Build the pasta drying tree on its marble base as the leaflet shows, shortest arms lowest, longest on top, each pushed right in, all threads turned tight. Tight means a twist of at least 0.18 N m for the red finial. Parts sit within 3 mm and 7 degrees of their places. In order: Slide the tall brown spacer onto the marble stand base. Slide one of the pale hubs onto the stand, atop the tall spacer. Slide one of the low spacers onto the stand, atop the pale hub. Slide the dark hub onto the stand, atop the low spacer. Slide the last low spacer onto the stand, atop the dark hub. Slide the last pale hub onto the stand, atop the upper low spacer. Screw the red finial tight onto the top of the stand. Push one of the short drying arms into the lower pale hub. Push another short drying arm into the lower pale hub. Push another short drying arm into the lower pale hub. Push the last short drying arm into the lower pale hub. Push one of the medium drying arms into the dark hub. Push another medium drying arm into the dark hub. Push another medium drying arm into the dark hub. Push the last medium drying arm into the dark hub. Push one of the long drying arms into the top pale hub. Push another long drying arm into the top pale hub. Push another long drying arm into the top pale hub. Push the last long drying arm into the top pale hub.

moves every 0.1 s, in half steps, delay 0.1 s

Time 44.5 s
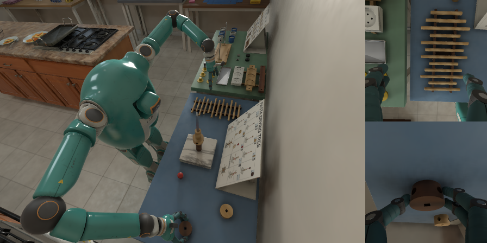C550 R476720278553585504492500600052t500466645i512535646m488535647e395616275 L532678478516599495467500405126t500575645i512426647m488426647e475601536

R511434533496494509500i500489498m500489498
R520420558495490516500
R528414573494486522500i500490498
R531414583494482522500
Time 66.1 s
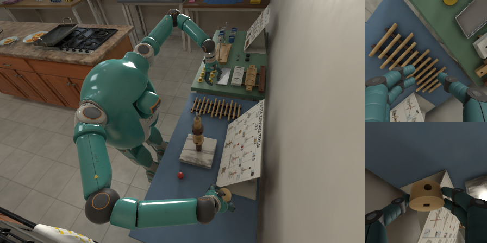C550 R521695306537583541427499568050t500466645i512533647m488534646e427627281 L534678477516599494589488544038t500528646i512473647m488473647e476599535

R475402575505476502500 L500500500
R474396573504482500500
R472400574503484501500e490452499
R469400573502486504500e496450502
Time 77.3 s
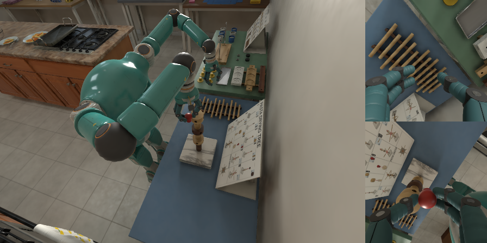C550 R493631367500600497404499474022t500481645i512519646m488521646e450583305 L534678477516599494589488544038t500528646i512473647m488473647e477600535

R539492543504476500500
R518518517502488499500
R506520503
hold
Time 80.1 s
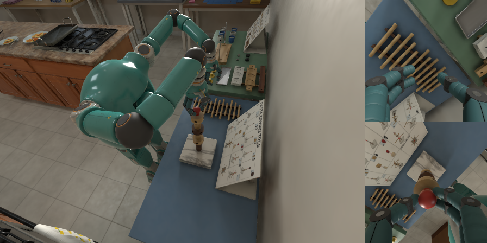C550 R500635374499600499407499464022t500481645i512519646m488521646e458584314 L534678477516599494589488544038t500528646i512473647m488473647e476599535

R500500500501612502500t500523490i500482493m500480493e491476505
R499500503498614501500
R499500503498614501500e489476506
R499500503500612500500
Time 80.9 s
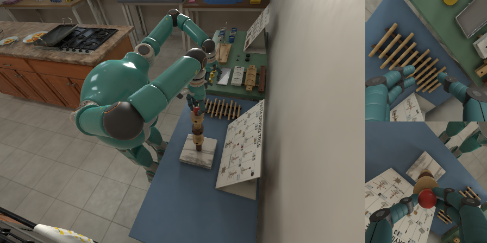C550 R500635374498600500463499593022t500481645i512519646m488520646e454576316 L534678477516599494589488544038t500528646i512473647m488473647e476600535

R503502505502612499500e485472510
R505502504500614500500
R505500504500614500500e487472514
R505502504502612499500e486470517
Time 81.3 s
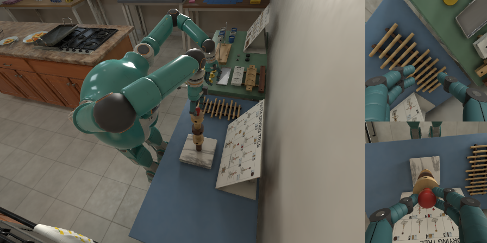C550 R499635374499600501545500589022t500480645i512518646m488519646e451570318 L533678477516599494589488544038t500528646i512473647m488473647e476599535

R506502503502614499500
R506502503500612500500e487470523
R506502503500614500500
R506502503500612500500e487470527
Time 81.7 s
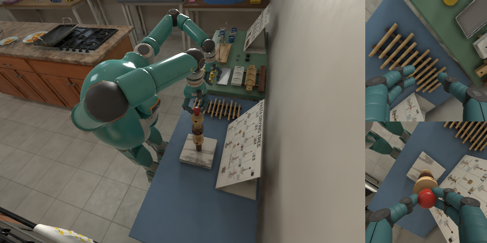C550 R499635374500600501597500526022t500480645i512518646m488519646e448563322 L533678477516599494589488544038t500528646i512473647m488473647e476599535

R505502502502612499500
R505502502502614499500e487470530
R505502502500612500500
R505502502500612500500e492480527
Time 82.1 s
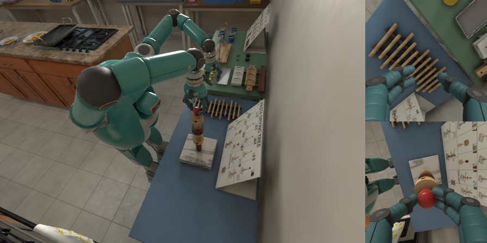C550 R500635375501600500584500445021t500480645i512518646m488519646e445557327 L534678477516599494589488544038t500528646i512473647m488473647e476599535

R505502502500612500500e499492514
R504502500500614500500e502498508
R503502501500614500500e502498508
R503502501500604500500
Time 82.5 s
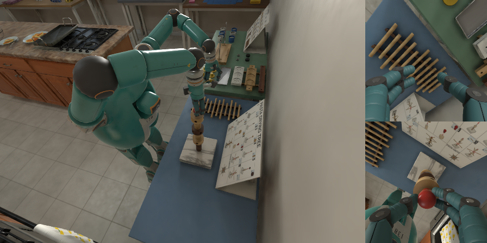C550 R500635374500600499504499400021t500480645i512518646m488519646e443554331 L534678477516599494589488544038t500528646i512473647m488473647e476599535

R503502501500566500500
hold
R503502501500504500500
hold
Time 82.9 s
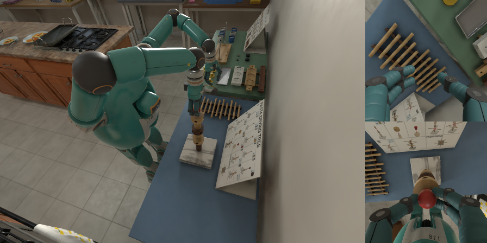C550 R500635374500600498465499406021t500480645i512518646m488520646e443553333 L534678477516599494589488544038t500528646i512473647m488473647e476599535

hold
R500500500500500500500
hold
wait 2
R501502502500494500500t500521491i500486494m500484494
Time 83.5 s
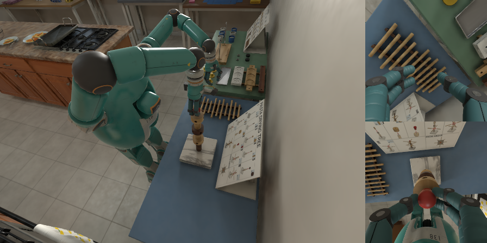C550 R500635374500600498464499407021t500480645i512518646m488520646e443553333 L534678477516599494589488544038t500528646i512473647m488473647e476599535

R502502504500484500500t500509497i500494498m500493498
R501502502500452500500t500499500i500501500m500501500
R503502501500420500500t500498500i500501500m500501500
R503502501500400500500t500497500i500502500m500502500e512522471
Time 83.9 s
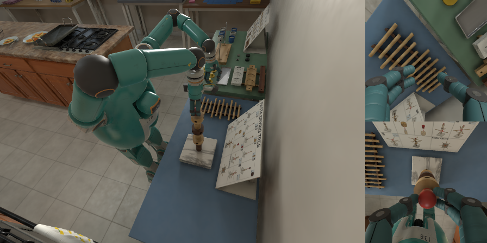C550 R500635375500600499488499401025t500479645i512520646m488522646e444554331 L534678477516599494589488544038t500528646i512473647m488473647e476599535

R500502500500394500500t500496500i500503500m500503500
R498500501500392500500t500493500i500507500m500506500
R500500500502392499500i500507500e513528473
R499500498502392499500
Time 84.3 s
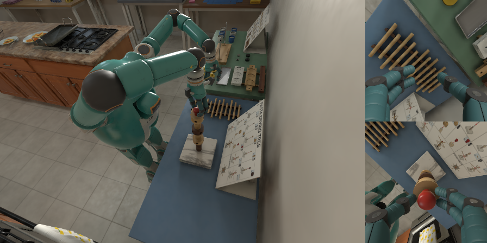C550 R500635375501600499562499422035t500473645i512525646m488526647e447560325 L534678477516599494589488544038t500528646i512473647m488473647e476599535

R499500498499392498500
R500502500500392500500e514526483
R500500500500394500500
R500500500499392498500
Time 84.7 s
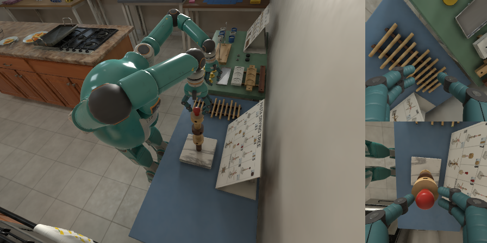C550 R500635375501600501600500491041t500471645i512528646m488529647e449566320 L534678477516599494589488544038t500528646i512473647m488473647e476599535

R499500498500392500500e513526486
R499500498498392501500
R500500500499394498500
R500500500499392498500e511524492
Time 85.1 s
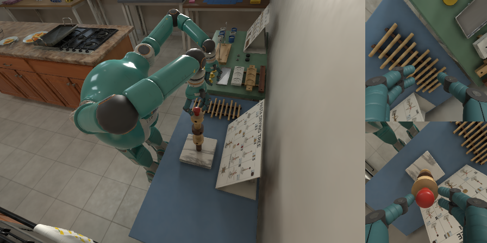C550 R500635375500600500576500565041t500471645i512528646m488529647e452572317 L534678477516599494589488544038t500528646i512473647m488473647e476600535

R501502497500394500500
R500500500500392500500e512522496
R502502499500392500500
R500500500499392498500
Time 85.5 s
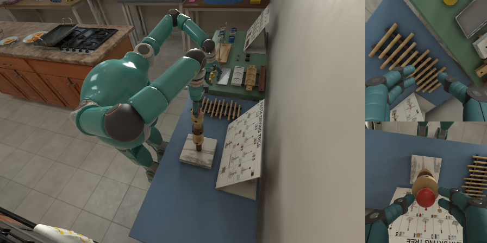C550 R500635375499600501506499600041t500471645i512528646m488529647e454577315 L534678477516599494589488544038t500528646i512473647m488473647e476599535

R500502500499392498500e512522496
R501500502499392498500
R503500501499392498500e511520499
R500500500500394500500
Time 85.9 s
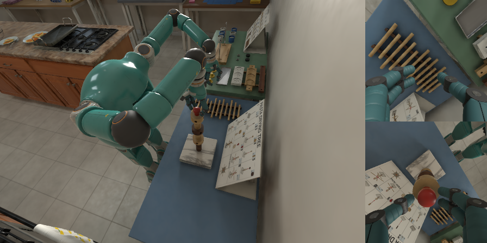C550 R500635375500600500432500573041t500471645i512528646m488529647e457583314 L534678477516599494589488544038t500528646i512473647m488473647e476599535

R500500500500392500500e508518498
R500502500499392498500
R500500500499394498500
R500500500500392500500e507520501
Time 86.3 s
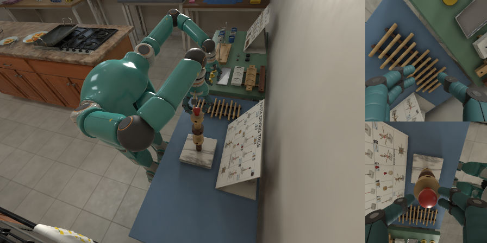C550 R500635375500600500400500502041t500471645i512528646m488529647e459587313 L534678477516599494589488544038t500528646i512473647m488473647e476599535

R501500502500400500500
R501500502499436498500
R500504500500476500500
hold
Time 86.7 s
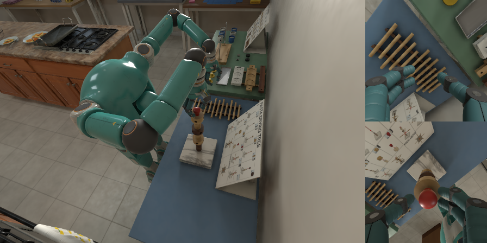C550 R501636375500600499415499447041t500471645i512528646m488529647e460591314 L534678477516599494589488544038t500528646i512473647m488473647e476599535

hold
Rt500504500i500497500m500496500
Rt500511500i500489500m500488500
Rt500511500m500488500
Rt500504500i500496500m500496500
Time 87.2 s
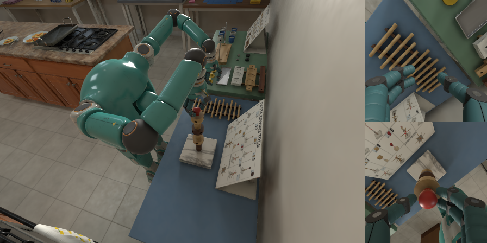C550 R501635375500600500416499446028t500477645i512523646m488523647e460591314 L534678477516599494589488544038t500528646i512473647m488473647e476599535

Rt500504498i500498499m500496498
Rt500513494i500491496m500489495
R500500500500508500500t500515493i500489496m500487495
R500498500500544500500t500516494i500487496m500485495
R500498500500584500500e493480499
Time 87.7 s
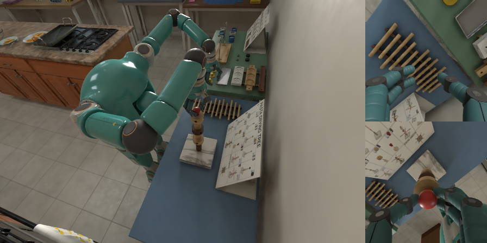C550 R500636375500600500414499448023t500481644i512520646m488521646e460591313 L534678477516599494589488544038t500528646i512473647m488473647e476599535

R500498500500604500500
R500498500500606500500t500516494i500487496m500484495
R501498502501606502500t500515494i500488496m500485495e489476501
R501498502501608502500t500518493i500486496m500483495
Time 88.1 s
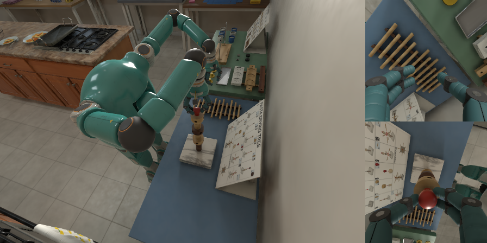C550 R500636374500600499401500515023t500481644i512520646m488521646e459587313 L534678477516599494589488544038t500528646i512473647m488473647e476599535

R501498502500608500500t500520491i500484494m500482493
R502498504500608500500t500522490i500482494m500480493e488476504
R502498504502608499500
R502498504502606499500
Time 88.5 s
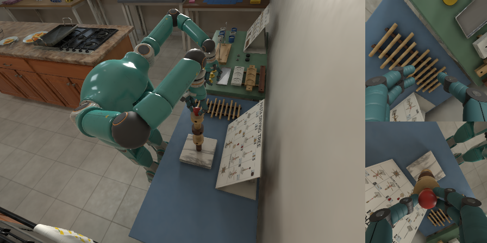C550 R500636374499600500443500582022t500481644i512520646m488521646e457582314 L534678477516599494589488544038t500528646i512473647m488473647e476599535

R504498503500608500500e490476507
R504498503500608500500
R505498504500608500500e488474507
R505498504502608499500
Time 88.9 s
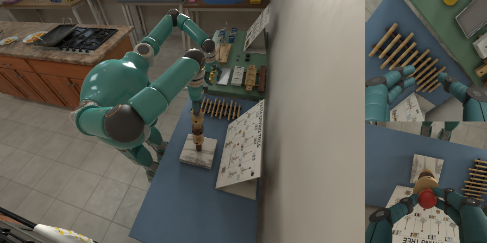C550 R500636374500600500518500598022t500481645i512519646m488520646e454577315 L534678477516599494589488544038t500528646i512473647m488473647e476599535

R504498503502608499500e488472511
R504498503500608500500
R505498502501608502500e489474513
R505498502503610501500
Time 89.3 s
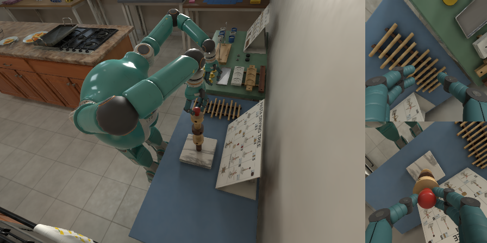C550 R499636374500600500583500555022t500480645i512518646m488519646e452572317 L534678477516599494589488544038t500528646i512473647m488473647e476599535

R504498503500610500500e486470517
R504498503500608500500
R504498503500608500500
R504498503500606500500e485472519
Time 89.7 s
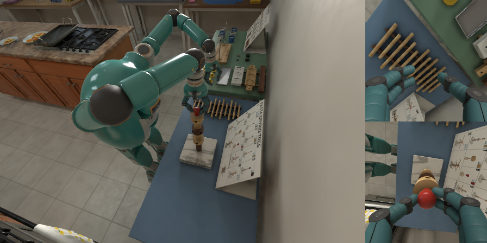C550 R500636375500600500597500478022t500480645i512518646m488519646e450566320 L534678477516599494589488544038t500528646i512473647m488473647e476599535

R504498503500606500500
R504500503500608500500e486468528
R504500503500608500500
R504498503500608500500
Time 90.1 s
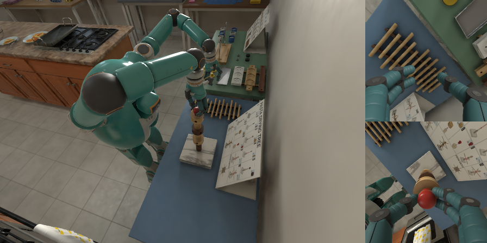C550 R500636375500600500552500415022t500480645i512518646m488520646e447560325 L534678477516599494589488544038t500528646i512473647m488473647e476599535

R504500503501608502500e488470529
R504500503501600502500
R504500503500564500500
hold
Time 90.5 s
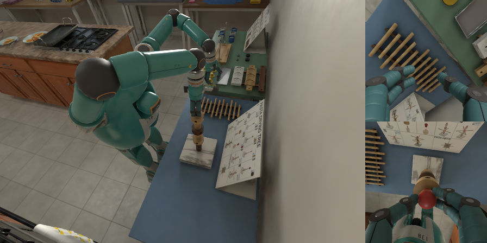C550 R500636374499600500476499403022t500480645i512518646m488520646e444555331 L534678477516599494589488544038t500528646i512473647m488473647e476599535

R502500504
hold
R501500502500500500500
hold
hold
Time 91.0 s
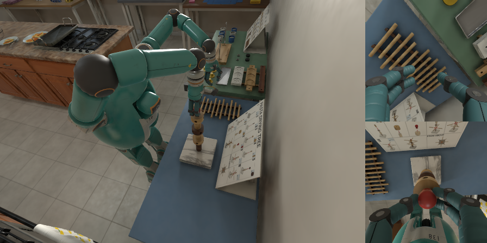C550 R500636374499600499466499406022t500480645i512519646m488520646e444554332 L534678477516599494589488544038t500528646i512473647m488473647e476599535

hold
R500500500500500500500
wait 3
Ri500484493m500482493
R501500502502494499500t500511496i500492497m500491497
R502500504502484499500t500499500i500500501m500500501
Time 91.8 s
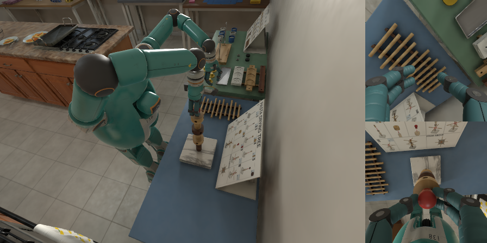C550 R500636374499600499466499406022t500480645i512519646m488520646e444554332 L534678477516599494589488544038t500528646i512473647m488473647e476599535

R502500504502452499500t500498500i500501500m500501500
R501500502500420500500t500497500i500502500m500502500
R500500500499400498500t500496500i500503499m500503499e511524474
R500500500499394498500t500493500i500507499m500506499
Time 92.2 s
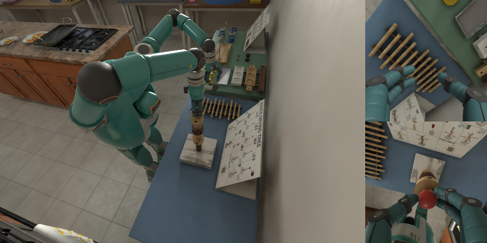C550 R500636375500600500508500400028t500478645i512522647m488523647e445557328 L534678477516599494589488544038t500528646i512473647m488473647e476599535

R498500501500392500500i500506500m500506499e511526474
R499502498500392500500m500504500
R501498497500394500500e510526476
R499502498500394500500
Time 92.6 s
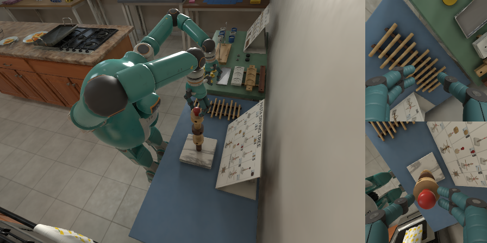C550 R500635375500600500577500437040t500472645i512528646m488529646e448562323 L534678477516599494589488544038t500528646i512473647m488473647e476599535

R500500500499392498500t500499500i500501500e511524483
R500500500499392498500t500499501
R499500498500392500500
R501498497500394500500e509522486
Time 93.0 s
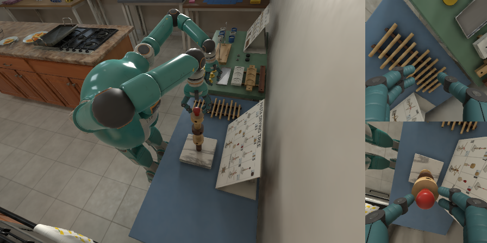C550 R500636375500600500599500512041t500470645i512528646m488529646e451568319 L534678477516599494589488544038t500528646i512473647m488473647e477599535

R501500497500394500500
R500500500499392498500
R500502500499392498500e511524492
R500500500500392500500
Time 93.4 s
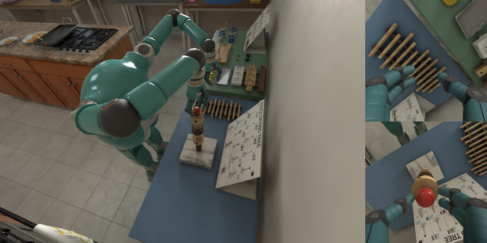C550 R500635374500600500561500579041t500470646i512528646m488529646e453574316 L534678477516599494589488544038t500528646i512473647m488473647e476599535

R500500500500392500500
R502502499499392498500e511522494
R503500501499392498500
R501500502499394498500
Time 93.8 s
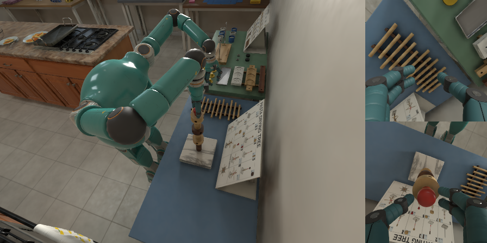C550 R500635374500600500484500599041t500470646i512528646m488529646e455579314 L534678477516599494589488544038t500528646i512473647m488473647e476599535

R500502500500394500500e510520497
R500500500500392500500
R501500502499392498500
R500500500499392498500e509520500
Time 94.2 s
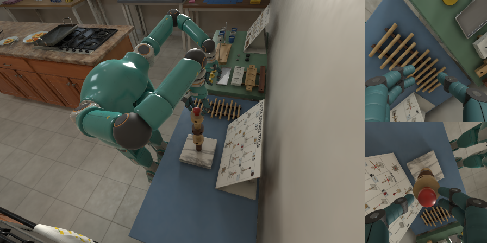C550 R500635375500600500418499557041t500470646i512528646m488529646e457584313 L534678477516599494589488544038t500528646i512473647m488473647e476599535

R500500500499394498500
R500500500499392498500
R500502500500392500500e509518500
R501500502500400500500
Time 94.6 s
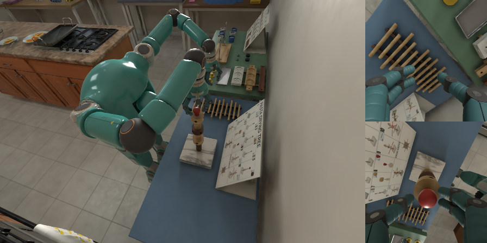C550 R500636375500600500402500481041t500470646i512528646m488529646e460589313 L534678477516599494589488544038t500528646i512473647m488473647e476599535

R500500500499438498500
R500500500
hold
R500500500500500500500
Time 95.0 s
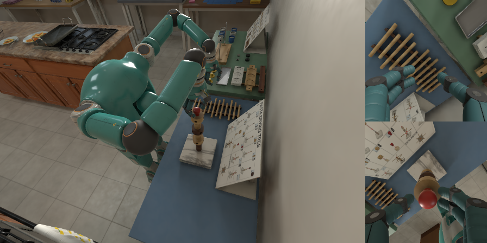C550 R501636375500600500416500446041t500470646i512528646m488529646e461591313 L534678477516599494589488544038t500528646i512473647m488473647e476599535

R500500500
hold
Rt500505500i500496500m500496500
Rt500513500i500488500m500488500
hold
Rt500506500i500494500m500490500
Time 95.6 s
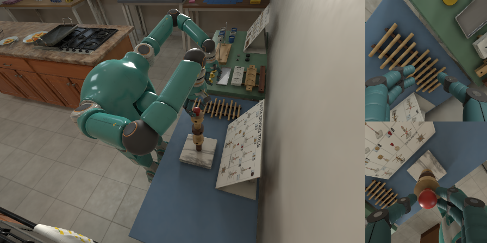C550 R501636375500600500416500446027t500478646i512522647m488523647e461591313 L534678477516599494589488544038t500528646i512473647m488473647e476599535

Rt500505498i500497499m500496499
Rt500515494i500490496m500490496
Rt500523489i500483493m500483493
Rt500525488i500482493m500480492
R500500500500508500500t500525488i500481493m500479492
R500500500500544500500
R500498500501584502500e491482500
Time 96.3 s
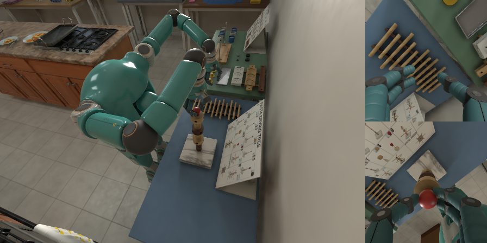C550 R501636375500600500415500448022t500481645i512519646m488521646e461591313 L534678477516599494589488544038t500528646i512473647m488473647e476599535

R500498500501604502500
R500500500500608500500
R499500503500608500500e491476500
R499498503500608500500
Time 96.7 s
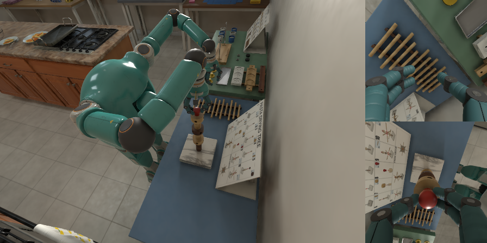C550 R500636374500600500401500515022t500481645i512519646m488521647e459588313 L534678477516599494589488544038t500528646i512473647m488473647e476599535

R500498504501608502500
R502498504501608502500e489476506
R502498504502608499500
R503498505500608500500
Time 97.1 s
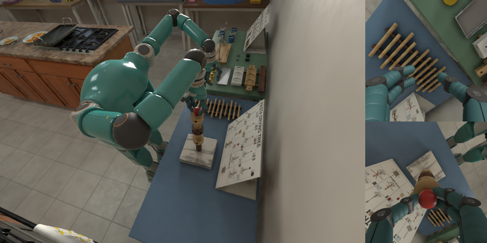C550 R500636374499600500442500582022t500481645i512519646m488521646e457583314 L534678477516599494589488544038t500528646i512473647m488473647e476599535

R503500505500608500500e490476507
R503500505500606500500
R505498504502606499500e489472508
R505498504502608499500
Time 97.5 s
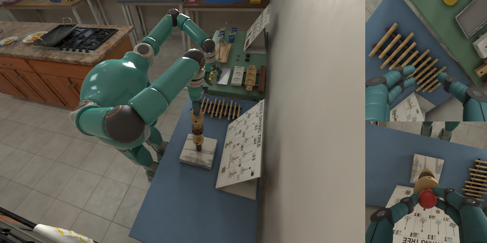C550 R499636374500600499518501598022t500481645i512519646m488520646e455578315 L534678477516599494589488544038t500528646i512473647m488473647e476599535

R505498504502608499500
R506498503500608500500e489474513
R506500503501608502500
R506500503500608500500e488472516
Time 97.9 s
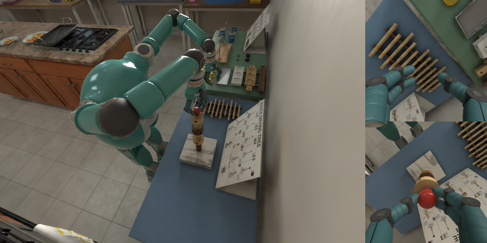C550 R499636374499600500583501555022t500481645i512518646m488520646e452573317 L534678477516599494589488544038t500528646i512473647m488473647e476599535

R506500503502608499500
R505500502502608499500
R505500502500608500500e486472517
R505500502500608500500
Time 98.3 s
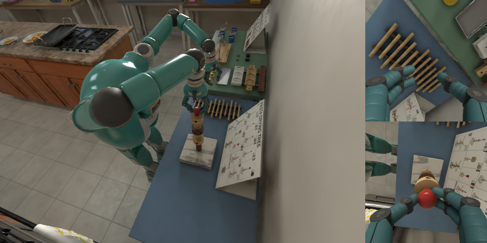C550 R499636375500600500598500479022t500480645i512518646m488520646e450567319 L533678477516599494589488544038t500528646i512473647m488473647e476599535

R505500502500608500500e488470525
R505500502500608500500
R505500502500608500500
R504500503500608500500e485470526
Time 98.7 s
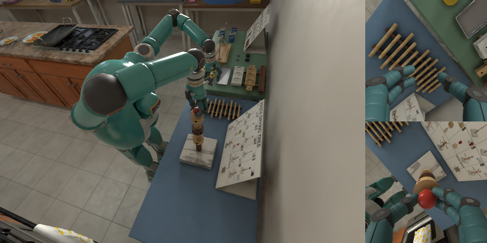C550 R500636375500600500552500415022t500481645i512518646m488520646e447561324 L533679477516599494589488544038t500528646i512473647m488473647e477600535

R503500501501606502500
R503500501501600502500e487472530
R504500503500564500500
hold
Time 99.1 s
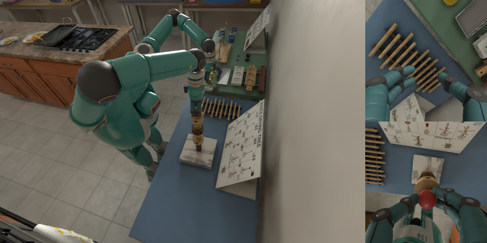C550 R500636375499600500477500403022t500481645i512519646m488520646e444556330 L534678477516599494589488544038t500528646i512473647m488473647e476599535

R501500502
hold
Rt500519492i500486495m500485495
R501500502502496499500t500507498i500495499m500495499
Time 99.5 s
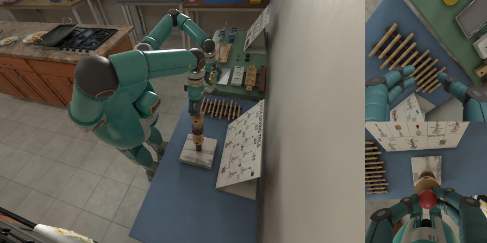C550 R500636375500600500467500405022t500481645i512519646m488521646e444555331 L534678477516599494589488544038t500528646i512473647m488473647e476599535

R501500502502486499500t500499500i500501500m500501500
R501500502500454500500t500498500i500502500m500502500
R501500502500420500500t500497500i500502500m500503500
R500500500499402498500t500496500i500503500m500503500e512522475
